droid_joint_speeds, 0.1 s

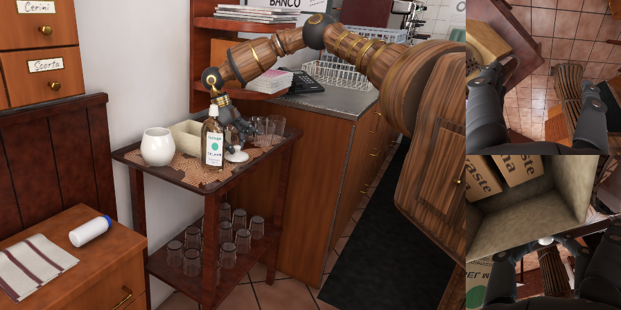R joints -37 110 75 -54 81 -50, 378 -637 155, -32 20 -93, -82 -54 16, 23, tips 0 -18 146, 23 101 130, 0 22 148, -23 102 130. L joints -13 140 122 -51 54 -65, 435 370 294, 0 0 -100, 0 -100 0, 126, tips 0 76 145, 23 -74 147, 0 -74 147, -23 -74 147. Torso joints 719. Camera 629 377 603, -21 -88 -42, -98 21 6

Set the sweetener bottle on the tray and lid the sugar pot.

[0.21, -0.12, 0.05, -0.16, 0.12, 0.06, 0.95, 0.000, 0.011, 0.001, 0.000, 0.000, 0.000, 0.000, 0.000, 0.000, 0.000, 0.000, 0.000, 0.01, -0.01, 0.01, -0.01, 0.01, 0.01, 0.00, 0.000, 0.000, 0.000, 0.000, 0.000, 0.000, 0.000, 0.000, 0.000, 0.000, 0.000, 0.000, 0.000]
